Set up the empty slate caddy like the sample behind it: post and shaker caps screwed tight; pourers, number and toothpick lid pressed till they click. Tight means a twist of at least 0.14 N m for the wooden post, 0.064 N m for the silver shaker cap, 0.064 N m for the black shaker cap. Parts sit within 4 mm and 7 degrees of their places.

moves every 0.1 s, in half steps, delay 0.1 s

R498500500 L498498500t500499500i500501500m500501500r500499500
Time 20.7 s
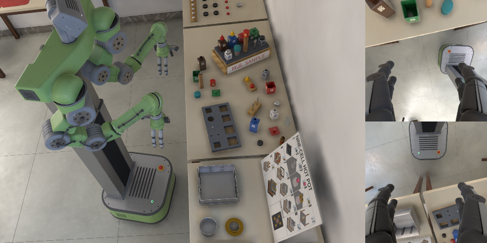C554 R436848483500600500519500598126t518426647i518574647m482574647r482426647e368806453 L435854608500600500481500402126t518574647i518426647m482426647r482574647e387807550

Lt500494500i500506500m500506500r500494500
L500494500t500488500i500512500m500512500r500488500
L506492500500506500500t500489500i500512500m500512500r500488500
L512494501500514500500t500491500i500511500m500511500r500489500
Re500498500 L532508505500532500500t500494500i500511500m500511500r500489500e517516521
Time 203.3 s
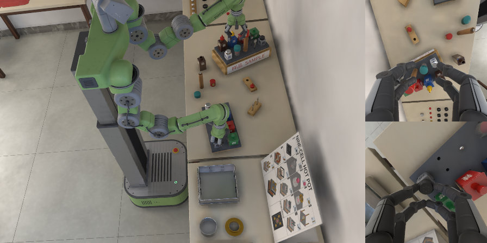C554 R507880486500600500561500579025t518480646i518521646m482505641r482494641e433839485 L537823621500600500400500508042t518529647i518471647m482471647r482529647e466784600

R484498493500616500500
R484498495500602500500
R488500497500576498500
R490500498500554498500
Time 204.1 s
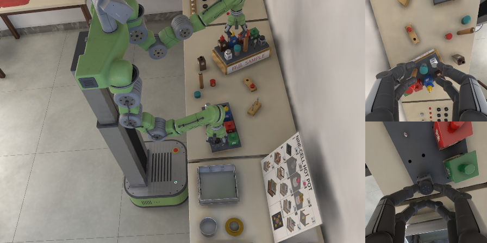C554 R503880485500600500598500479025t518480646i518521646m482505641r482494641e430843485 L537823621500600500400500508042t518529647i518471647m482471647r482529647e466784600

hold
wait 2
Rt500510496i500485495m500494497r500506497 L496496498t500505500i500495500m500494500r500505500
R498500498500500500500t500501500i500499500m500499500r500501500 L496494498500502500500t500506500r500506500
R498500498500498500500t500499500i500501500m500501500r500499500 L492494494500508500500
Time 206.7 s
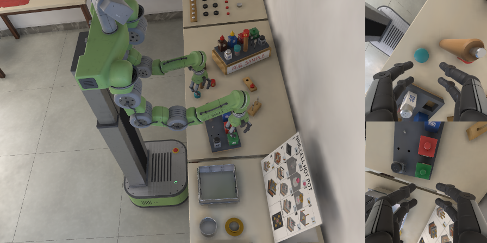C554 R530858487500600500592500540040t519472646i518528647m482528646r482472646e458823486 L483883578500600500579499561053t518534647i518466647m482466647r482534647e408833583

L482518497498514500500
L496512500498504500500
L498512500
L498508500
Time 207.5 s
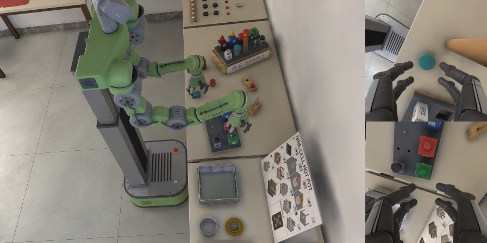C554 R530858487500600500592500540040t519472646i518528647m482528646r482472646e458823486 L479888577500600500585500552053t518534647i518466647m482466647r482534647e403836584

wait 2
L500520500
L500538498502500498500
L500538498
L498524500
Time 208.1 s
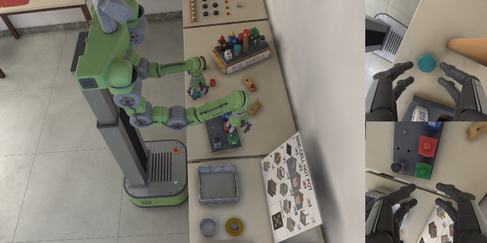C554 R531858487500600500592500540040t519472646i518528647m482528646r482472646e458823486 L480894577500600501585500552053t518534647i518466647m482466647r482535647e403838584

L498512502
L498504500
hold
hold
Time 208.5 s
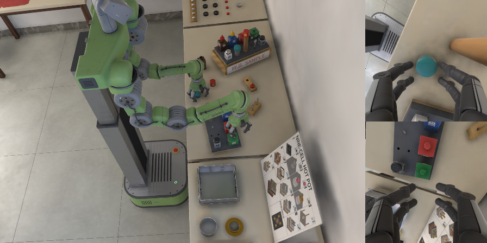C554 R530858487500600500592500540040t519472646i518528647m482528646r482472646e458823486 L480896577500600501585499552053t518534647i518466647m482466647r482535647e403838584

Lt500497500i500503500m500503500r500497500
Lt500491500i500509500m500508500r500492500
Lt500488500i500512500m500512500r500488500
Lt500488500i500512500m500512500r500488500
Lt500499499i500502499m500501499r500499499
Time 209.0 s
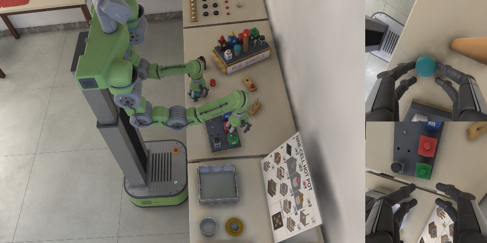C554 R531858487500600500592500540040t519472646i518528647m482528646r482472646e458823486 L480896577500600501585499552037t518526647i518473647m482474647r482526647e403838584

Lt500496498i500508497m500504498r500496498
Lt500492496i500515494m500509496r500491496
Lt500488496i500517495m500513496r500488496
L498498500m500509497
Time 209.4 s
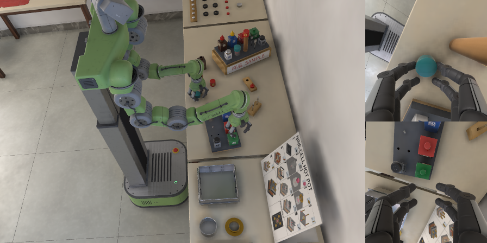C554 R531858487500600500592500540040t519472646i518528647m482528646r482472646e458823486 L480896577500600501585499552036t518526646i518474646m482482644r482518644e403838584

L498496500t500487496i500517495m500507498r500493498
L498490498m500503499
L503474488500506500500t500487497m500502500r500498500
L507458474500512500500
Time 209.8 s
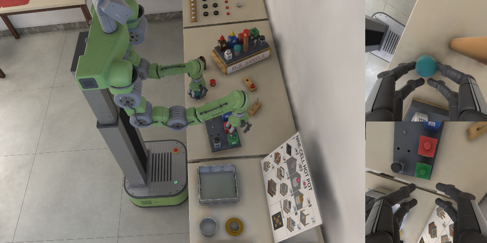C554 R531858487500600500592500540040t519472646i518528647m482528646r482472646e458823486 L480895577500600501585499552035t518525646i518474646m482490642r482510642e403838584

L514444455500522500500
L519434437500530500500
L523428427500532500500
L523430427498532502500
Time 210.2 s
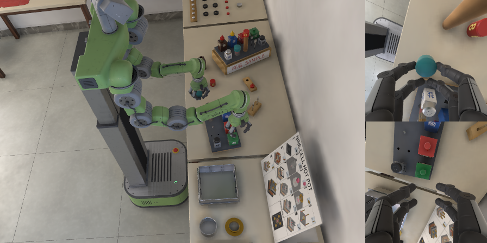C554 R530858487500600500592500540040t519472646i518528647m482528646r482472646e458823486 L483882566501600501593499536035t518525647i518474646m482490642r482510642e408835584

L523440425498534502500
L526452423500536500500
L526472423500536500500
L524490423498536500500
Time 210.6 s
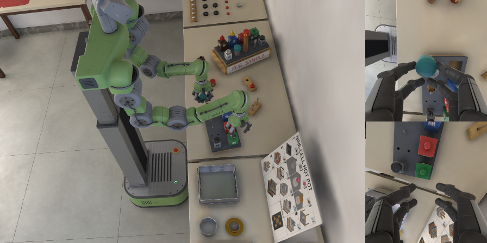C554 R531858487500600500592500540040t519472646i518528647m482528646r482472646e458823486 L489870549501600501599499511035t518525647i518474646m482490642r482510642e419829580

L524500423498536500500
L523502425498534500500
L519504437498528498500
L514506453498522498500
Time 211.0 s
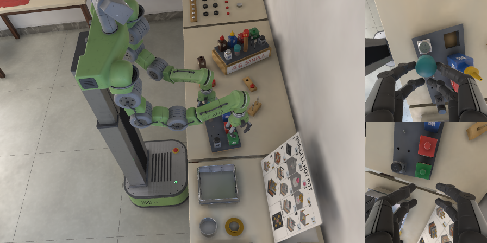C554 R531858487500600500592500540040t519472646i518528647m482528646r482472646e458823486 L494871533500600501599500485035t518525647i518474646m482490642r482510642e429828572

R498498502 L507506474498514498500
L502504490
L498508500
L498510502
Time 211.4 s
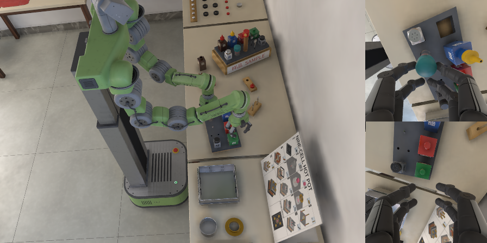C554 R531858487500600500592500540040t519472646i518528647m482528646r482472646e458823486 L496872528501600500597499477035t518525647i518474646m482490642r482510642e432829569

L498512502500500500500
L500510502
L498506500
L498502500
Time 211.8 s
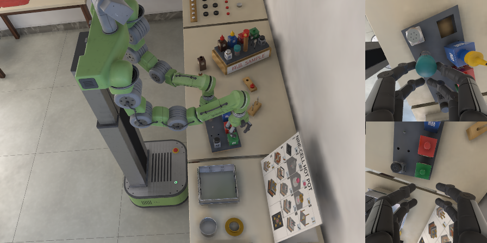C554 R531858487500600500592500540040t519472646i518528647m482528646r482472646e458823486 L496875528501600500597499477035t518525647i518474646m482490642r482510642e432830569

hold
L498500502
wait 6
L498500502
hold
hold
L498498502
hold
L496500502500500498500
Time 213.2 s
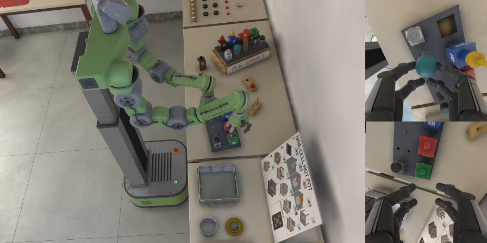C554 R531858487500600500592500540040t519472646i518528647m482528646r482472646e458823486 L496875528501600500597499477035t518525647i518474646m482490642r482510642e432830569

L496502502500500496500
L496506502
L498510500
L498510500
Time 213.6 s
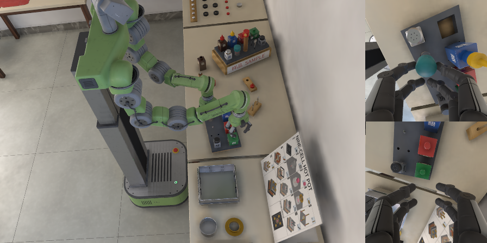C554 R531858487500600500592500540040t519472646i518528647m482528646r482472646e458823486 L495876528502600500597498477035t518525647i518474646m482490642r482510642e431831569

L498510500
L498510500
L498510500498500500500
L498510502
